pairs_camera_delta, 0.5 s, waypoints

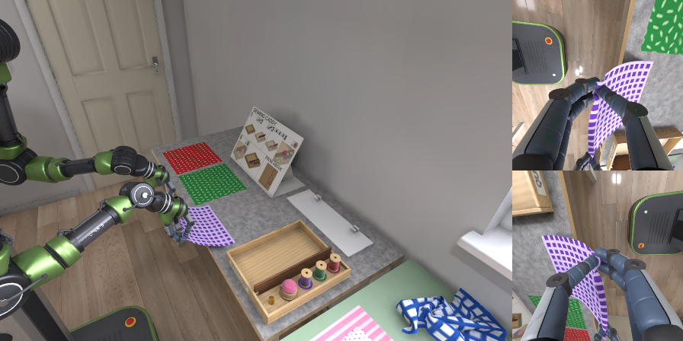R -241 213 974, 12 78 61, -86 39 -33, 0, tips 0 -7 147, 12 5 148, -12 6 148. L -342 114 1122, 13 78 61, 86 -39 33, 0, tips 0 6 147, 12 -5 148, -12 -5 148. Base. Camera 837, 0 -83 -56

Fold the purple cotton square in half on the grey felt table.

R: position x=+36 y=-6 z=+21 rotation rx=-3.0 ry=-2.7 rz=+3.9 grip=+1 thumb thumb_x=+0 thumb_y=+4 thumb_z=-2 index index_x=+0 index_y=-4 index_z=-1 middle middle_x=+0 middle_y=-4 middle_z=-1 | L: position x=+34 y=-6 z=+21 rotation rx=-2.6 ry=-2.7 rz=+4.1 thumb thumb_x=+0 thumb_y=-6 thumb_z=-2 index index_x=+0 index_y=+5 index_z=-2 middle middle_x=+0 middle_y=+5 middle_z=-2
